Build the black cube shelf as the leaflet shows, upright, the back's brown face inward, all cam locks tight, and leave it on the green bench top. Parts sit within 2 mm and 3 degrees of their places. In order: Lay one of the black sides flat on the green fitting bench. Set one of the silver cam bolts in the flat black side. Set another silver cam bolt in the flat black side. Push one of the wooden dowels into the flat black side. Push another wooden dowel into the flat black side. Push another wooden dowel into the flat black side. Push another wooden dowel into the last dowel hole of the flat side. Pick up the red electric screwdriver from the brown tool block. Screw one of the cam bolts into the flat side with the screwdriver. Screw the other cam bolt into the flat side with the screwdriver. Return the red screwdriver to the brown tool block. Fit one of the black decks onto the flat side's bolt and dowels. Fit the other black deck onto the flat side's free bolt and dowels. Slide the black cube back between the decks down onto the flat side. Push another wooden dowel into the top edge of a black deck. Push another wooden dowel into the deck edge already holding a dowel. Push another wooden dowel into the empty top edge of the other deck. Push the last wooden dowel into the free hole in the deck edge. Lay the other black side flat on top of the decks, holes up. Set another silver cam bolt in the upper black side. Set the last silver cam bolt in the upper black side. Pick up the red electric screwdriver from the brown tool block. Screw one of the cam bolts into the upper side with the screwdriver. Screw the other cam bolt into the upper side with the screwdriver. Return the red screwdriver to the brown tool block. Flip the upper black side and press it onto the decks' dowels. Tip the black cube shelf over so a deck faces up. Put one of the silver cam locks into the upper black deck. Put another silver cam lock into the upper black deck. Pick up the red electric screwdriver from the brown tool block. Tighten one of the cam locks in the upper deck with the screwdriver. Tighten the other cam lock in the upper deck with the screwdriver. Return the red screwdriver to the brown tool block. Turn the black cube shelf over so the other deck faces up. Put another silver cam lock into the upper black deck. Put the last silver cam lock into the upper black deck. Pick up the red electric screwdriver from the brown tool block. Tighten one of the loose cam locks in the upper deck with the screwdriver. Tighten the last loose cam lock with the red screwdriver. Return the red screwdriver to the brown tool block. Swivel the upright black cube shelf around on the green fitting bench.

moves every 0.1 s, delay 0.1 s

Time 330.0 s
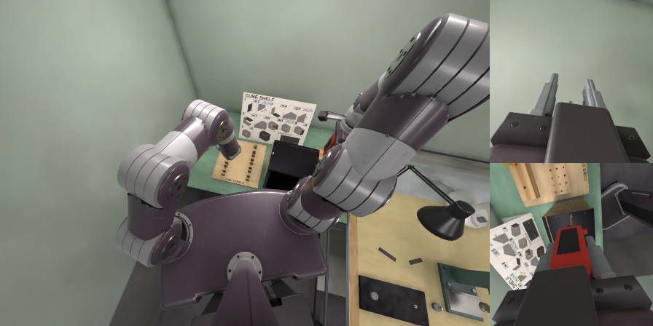C566 R579648328501600501477501403046e555536291 L447651371433500574501600500043e477586310

hold
R499508498
R499508499
R499508499
R499508499
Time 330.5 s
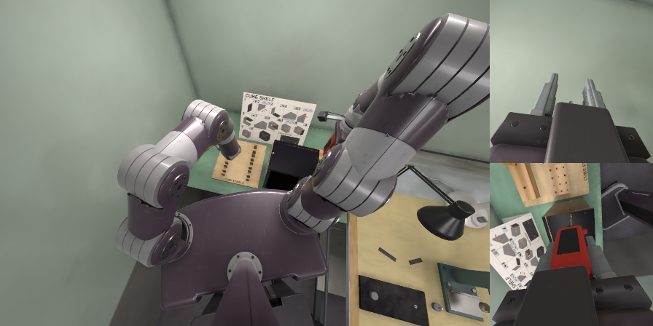C566 R579648328501600501477501403046e555536291 L447651371433500574501600500043e477586310

R499509499
hold
hold
hold
hold
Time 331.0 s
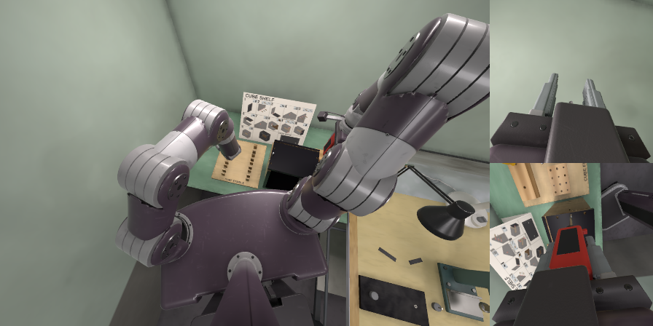C566 R579648328501600501478501403046e556536292 L447651371433500574501600500043e477586310

hold
hold
R499501498
R500492499
R503480502
R508474506
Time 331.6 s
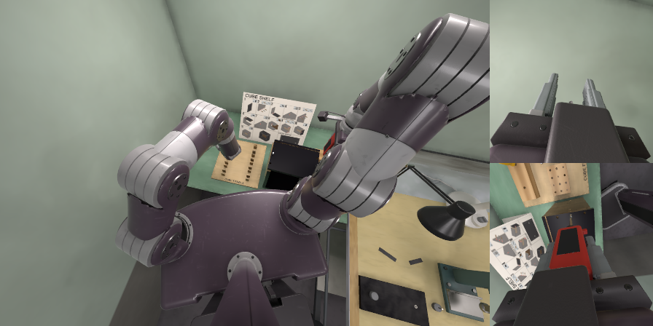C566 R579646327500600500476500403046e553535288 L446651371433500574501600500043e476586309

R519489515
R529511526
R531532532
R528544532
R525549530501499499500
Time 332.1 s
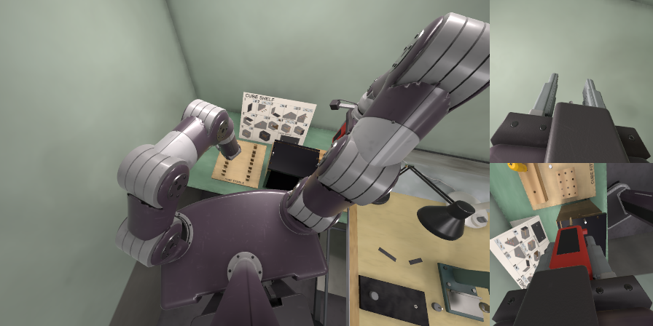C566 R591650340499600499476499403046e566544303 L446651371433500574501600500043e476586309

R522548528
R521546526
R521546526
R522548528
R523548529501499499500
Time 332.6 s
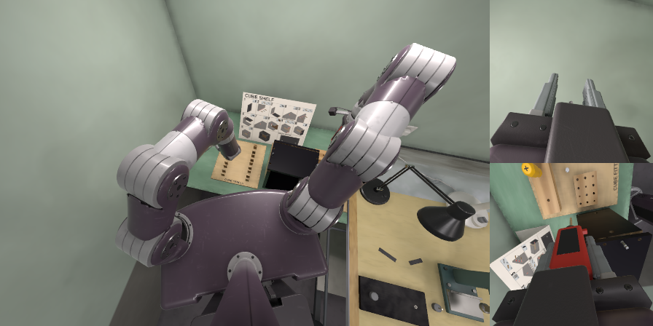C566 R603677355499600499476499403046e579568321 L446651371433500574501600500043e476586309

R522546528
R520541524
R514529517
R508518510
R503506505
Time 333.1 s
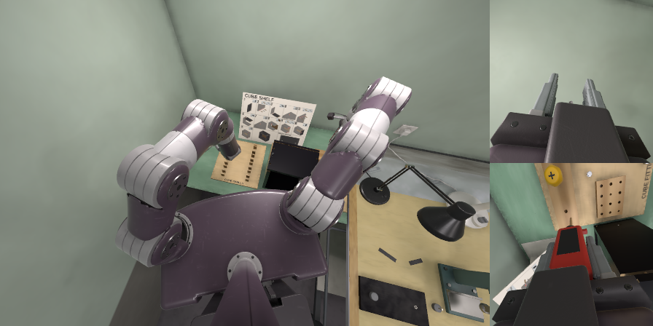C566 R612698367499600499477499403046e585590328 L446651370433500574501600500043e475586308

R500500501
hold
hold
R500506499
R501513499500499499500
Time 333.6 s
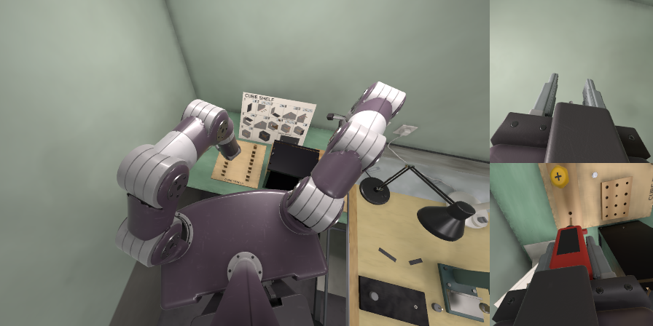C566 R613700368500600500477500403046e585592329 L446651371433500574501600500043e476586309

R501516498
R500516499
R500519499
R499524498
R499527498
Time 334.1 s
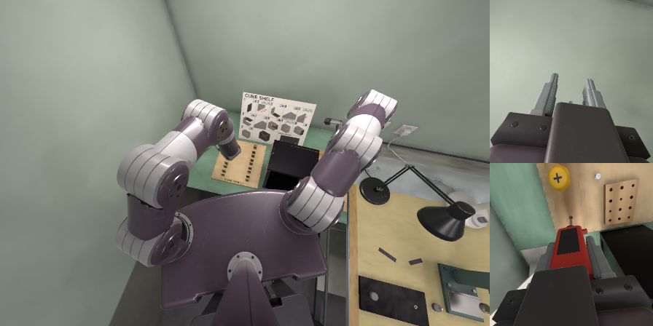C566 R614710368500600500478500402046e586603330 L446651371433500574501600500043e476586309

R499528499
R499521499
R498512499
hold
R498499499
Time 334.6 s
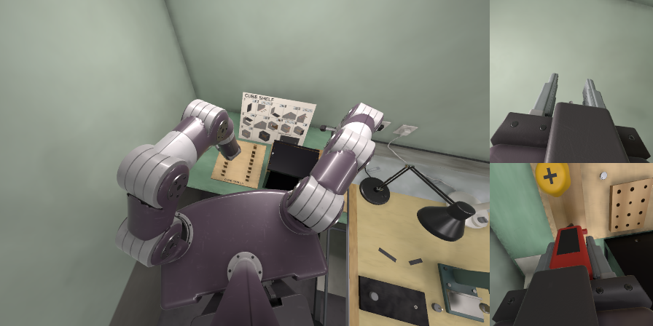C566 R614722368501600500478500402046e586612330 L446651370433500574501600500043e476586309

hold
hold
R498499499501500500520
hold
hold
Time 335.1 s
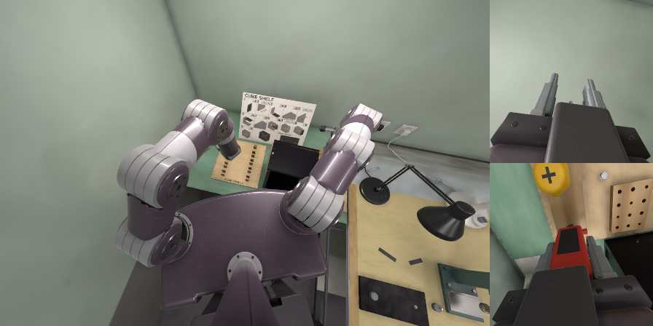C566 R614722368501600500478500402066e586612330 L446651371433500574501600500043e476586309

hold
R500495498
R500489498
R499478498
R498465498
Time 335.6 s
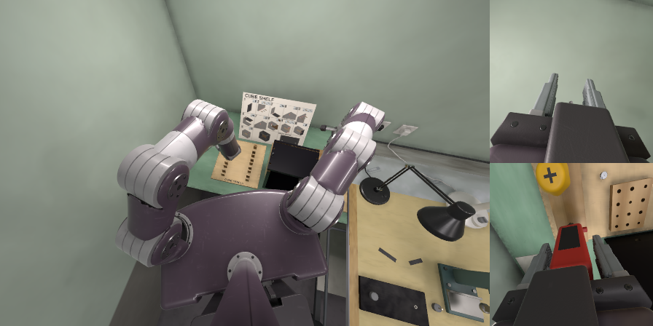C566 R614718368501600501478501402066e586608330 L446651371433500574501600500043e476586309

R498457498
R499453498
R499452498
R499450499
R499457498499500501478
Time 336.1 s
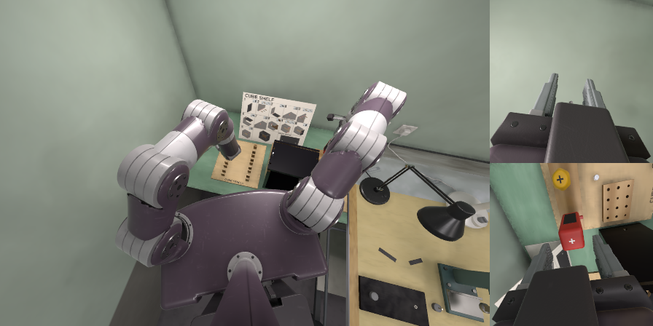C566 R614694368501600501478501402066e584587328 L446651371433500574501600500043e476586309

R499470498
R499483498
hold
hold
R499499499
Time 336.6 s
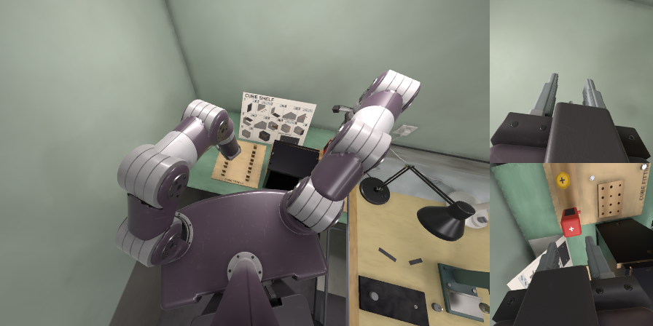C566 R614686368500600500478500402044e584581326 L446651371433500574501600500043e476586309

hold
hold
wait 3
B494503500
B483508500
B470513501
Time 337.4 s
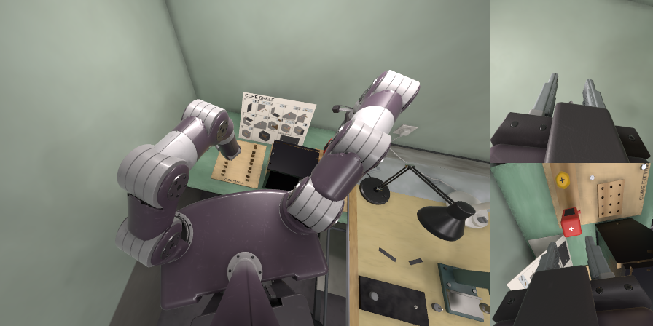C567 R614687367500600500478500402044e583581323 L446652370433501574501600500043e475586305

B459517501
B449521501
B444524501
B441525501
B441525500
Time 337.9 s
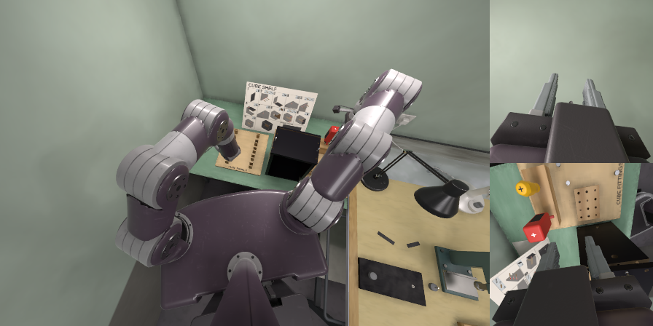C566 R614685368500600500478500402044e583581323 L446651370433500574501600501043e475586306

B445524500
B451522501
B459518501
B470513500
B482507500
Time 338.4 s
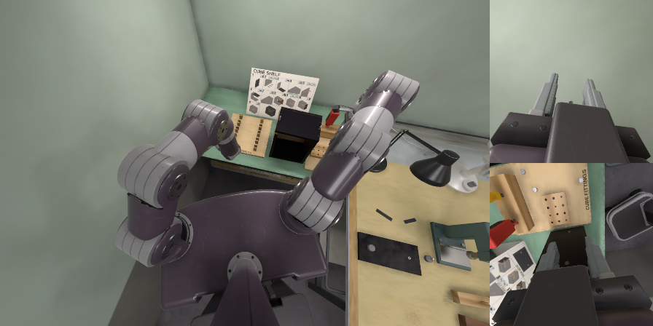C566 R614685369500600501478501402044e584581327 L446651372433500574501600501043e476586310

hold
hold
hold
hold
hold
